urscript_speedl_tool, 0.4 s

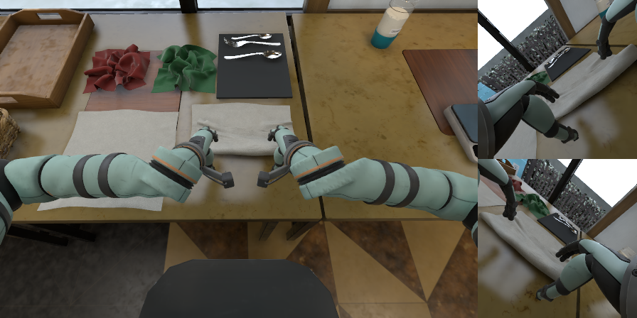R 80 479 265, -17 98 14, -1 -14 99, 67, tips 13 -1 105, 17 79 105, 3 79 105. L -61 481 264, 17 98 14, 1 14 -99, 66, tips 13 0 104, 17 -79 105, 4 -79 105. Base. Head 0 52. Camera 543, 0 89 46, 100 0 0

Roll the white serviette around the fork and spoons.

speedl(in_tool([0.002, 0.023, 0.007, 0.04, 0.01, 0.01]), a=5) # right
rq_move(50) # right
set_thumb([-0.001, 0.006, 0.002]) # right
set_index([0.000, -0.010, 0.001]) # right
set_middle([-0.001, -0.003, 0.000]) # right
speedl(in_tool([0.009, -0.028, 0.008, -0.06, 0.03, -0.02]), a=5) # left
rq_move(28) # left
set_thumb([0.000, 0.006, 0.001]) # left
set_index([0.000, -0.006, 0.001]) # left
set_middle([0.000, -0.008, 0.000]) # left
set_base([0.000, 0.000, 0.000])
set_head([0.00, 0.00])
